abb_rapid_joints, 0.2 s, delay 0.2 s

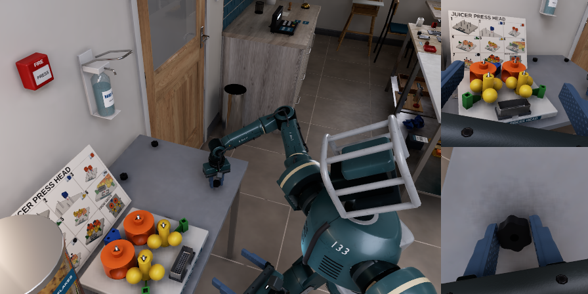R joints 62 114 -84 110 -87 69 -94, 226 -562 27, -3 -1 -100, 100 1 -3, 35. L joints 76 54 -70 138 35 -27 -130, 400 -3 301, 48 -87 -7, -87 -48 -7, 110. Torso joints 320. Base. Camera 630 425 1078, -30 -72 -62, -93 36 4
T_ROB_R: MoveAbsJ [62.2,114.0,-84.2,110.1,-86.8,69.2,-94.4], vmax, fine, tool0;
T_ROB_R: g_MoveTo 35.1;
T_ROB_L: MoveAbsJ [76.3,53.7,-70.2,138.2,35.3,-27.1,-130.0], vmax, fine, tool0;
T_ROB_L: g_MoveTo 110.0;
Set_torso [320.0];
Set_base [0.0,0.0,0.0];

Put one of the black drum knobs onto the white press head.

T_ROB_R: MoveAbsJ [63.1,116.7,-75.7,111.0,-83.1,77.9,-95.5], vmax, fine, tool0;
T_ROB_R: g_MoveTo 0.0;
Set_base [0.0,-0.1,0.0];
